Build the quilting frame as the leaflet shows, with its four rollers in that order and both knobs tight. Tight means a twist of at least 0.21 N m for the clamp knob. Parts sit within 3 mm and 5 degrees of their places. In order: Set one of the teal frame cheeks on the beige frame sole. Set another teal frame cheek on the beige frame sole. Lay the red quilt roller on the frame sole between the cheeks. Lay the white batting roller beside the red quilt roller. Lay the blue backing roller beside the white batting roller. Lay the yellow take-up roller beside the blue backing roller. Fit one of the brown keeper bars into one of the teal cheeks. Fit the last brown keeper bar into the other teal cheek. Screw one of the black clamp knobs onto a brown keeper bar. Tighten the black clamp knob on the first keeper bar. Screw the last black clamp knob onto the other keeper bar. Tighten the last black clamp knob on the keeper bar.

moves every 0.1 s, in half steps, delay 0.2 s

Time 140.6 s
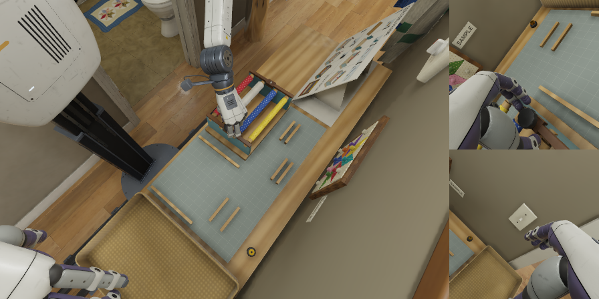C569 R457570243500600500590500456096t515488623i521606624m504606625r487607622l472604602e378554201 L501666337499600501450499586044t515482624i524424625m506424626r490460566l479461559e492581433

L500500496500382498500e517570426
L500500498502382500500
L500502498502382500500e515568400
L498502498502382500500
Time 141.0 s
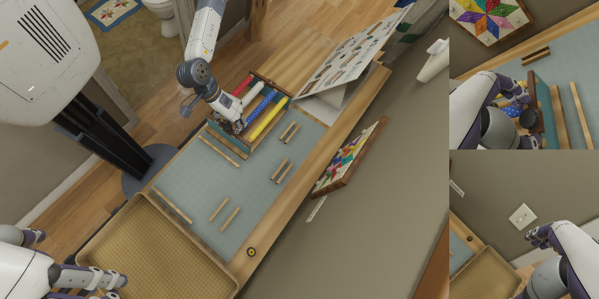C569 R457570244500600500590500456096t515488623i521606624m504606625r487607622l472604602e378554201 L501666337499600499404500526044t515482624i524424625m506424626r490460566l479461559e492595426

L498500498504388500500
L496502498504396502500e515518408
L496502500502408502500e541460413
L502498500502422500500e543442429
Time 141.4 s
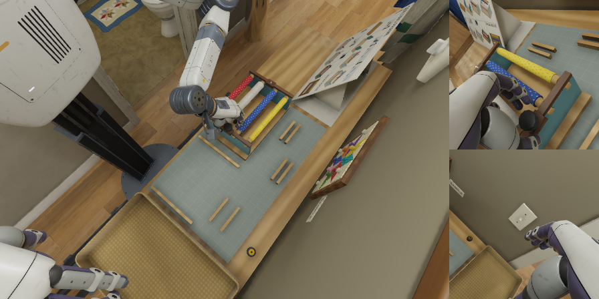C569 R457570243500600500590500456096t515488623i521606624m504606625r487607622l472604602e379554201 L501666337499600499419499442044t515483624i524424625m506424626r490460566l479461559e494609403

L502498500504444500500e525460454
L500498500502472502500
hold
hold
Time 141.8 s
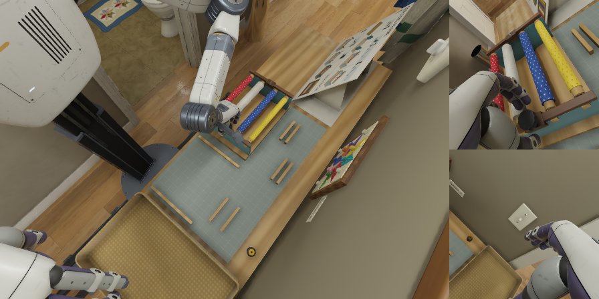C569 R457570243500600500590500456096t515488623i521606624m504606625r487607622l472604602e378554201 L501666336500600500448500414044t515482624i524424625m506424626r490460566l479461559e500601393

hold
L498500496502500500500t500495500i500504500m500505500
L498500494
Lt500495500i500504500m500506500e504494492
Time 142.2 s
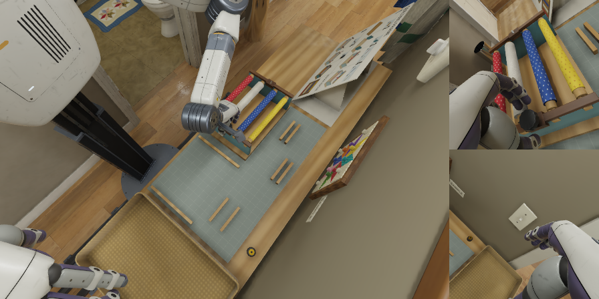C569 R457570244500600500590500456096t515488623i521606624m504606625r487607622l472604602e378554201 L501666337500600500449500414044t515482624i524424625m506424626r490460566l479461559e500601394

Lt500496500i500504500m500506500
Lt500496500i500504500m500506500
L498500500t500496500i500504500m500506500
L500500500500502502500t500496500i500504500m500500499
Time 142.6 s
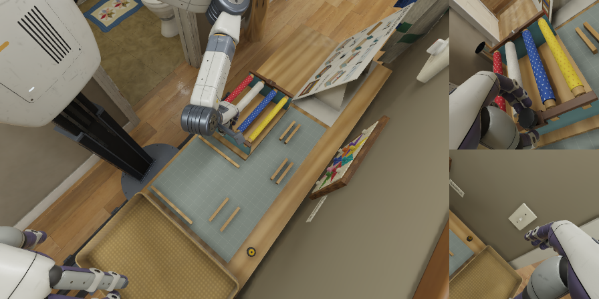C569 R457570243500600500590500456096t515488623i521606624m504606625r487607622l472604602e378554201 L501666336500600500449500414031t515476624i524430625m506432626r490460566l479461559e500600392

L500500498500504502500t500496500i500504500
L500500498500510500500t500501500i500504500
L500500500500520500500t501495499i499502500m500505499
L500500502500542500500t501489497i499504498m500509498r500500498l500500498
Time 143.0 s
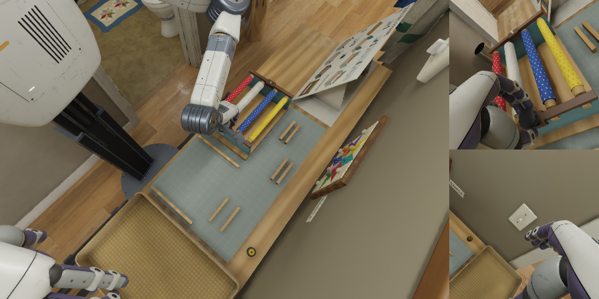C569 R457570243500600500590500456096t515488623i521606624m504606625r487607622l472604602e378554201 L501666336499600500446500416026t515473625i524433626m506432625r490460566l479461559e500600392

L502502502500568500500t501488497i499505498m500508498r500500497
L502500502498594500500t500488497i499506498r500500497l501500497e513450546
L502500502498612500500r500500497
L502500502500618500500t500487497m499507498r500500497l501499498e503440580
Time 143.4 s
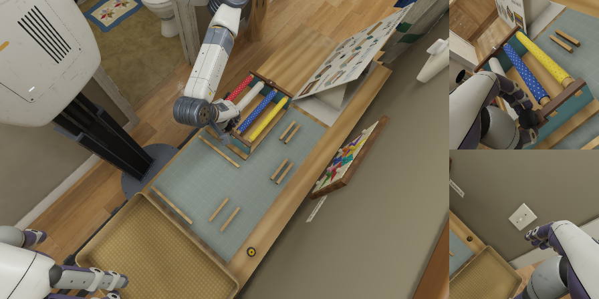C569 R457570243500600500590500456096t515488623i521606624m504606625r487607622l472604602e378554201 L501666336500600501421500439023t516472624i524434625m506435625r490460563l479461557e501597396

L502500502500622500500t500485496i499506499m499508498r500500497l500500498e493440590
L500500502500624502500t500483495i499507498m500508497r500500497l500500498e485434594
L500502502498622502500m500508497l500500498
L500502502498624502500r500499498l500499498e477436576
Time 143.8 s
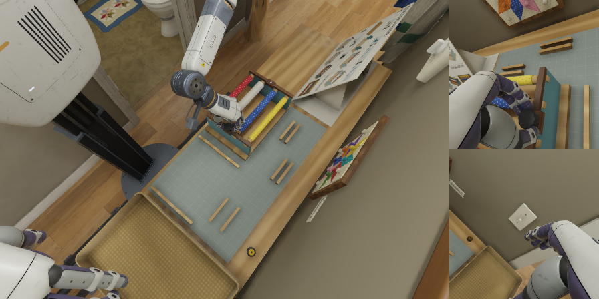C569 R457570243500600500590500456096t515488623i521606624m504606625r487607622l472604602e378554201 L501666337500600501404499528022t516472624i523435625m506435625r490460560l479460554e501582415

L500502502498620500500t499484495r500499498l500499498e487432546
L500500500498596500500
L502500500498566502500
L502500498498550502500m500510496r499499499l500499499
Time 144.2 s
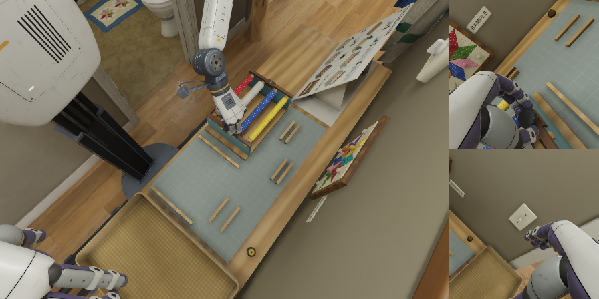C569 R457570244500600500590500456096t515488623i521606624m504606625r487607622l472604602e378554201 L501666337501600501447499585022t515471624i523434625m506435625r490460558l479459552e499572424

L500500500500546502500
L500502500500546502500e515454460
L500502500500536502500r500498499e510472472
L500500500500524500500e504488488
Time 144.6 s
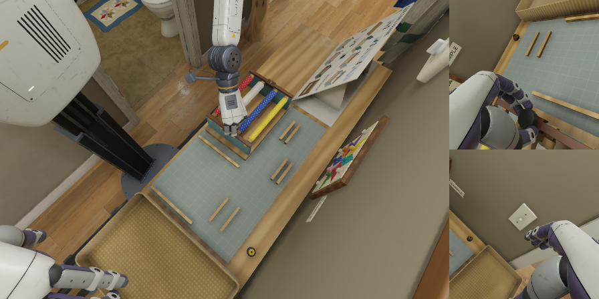C569 R457570243500600500590500456096t515488623i521606624m504606625r487607622l472604602e378554201 L501666337500600501486499599022t515471624i523434625m506435625r490459556l478458551e501559418

L500500502500518500500e502500492
L500500500500516500500e502500494
L502502500500516500500e502498494
L502500500500516500500e500506500
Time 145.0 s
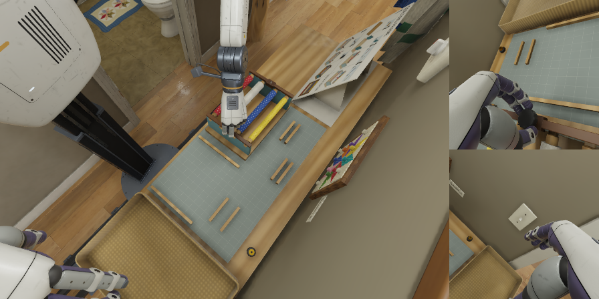C569 R457570243500600500590500456096t515488623i521606624m504606625r487607622l472604602e378554201 L501666337500600501499499600022t515471624i523434625m506435625r490457556l478458551e502558417

L500500498498516500500e496516514
L498500498498516500500
L498500498500516500500
L500502500500516500500t499484496i500506499
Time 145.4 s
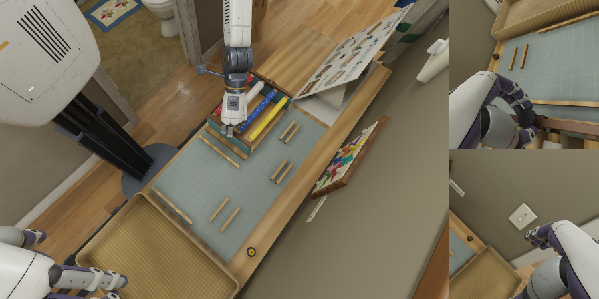C569 R457570243500600500590500456096t515488623i521606624m504606625r487607622l472604602e378554201 L501666337500600501510499600022t515472624i523434625m506435625r490457556l478458551e502559417

L500500500500518500500
L500500500500516500500
L498502500500516502500
L500502500498516502500
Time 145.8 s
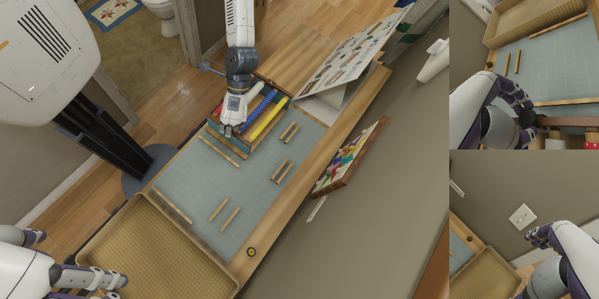C569 R457570244500600500590500456096t515488623i521606624m504606625r487607622l472604602e378554201 L501666337500600501521499598022t515471624i524435625m506435625r490457556l478458551e500565421

L500502500498516500500
L500502500500530500500
L500502500500562500500e508530478
L500502500500590500500
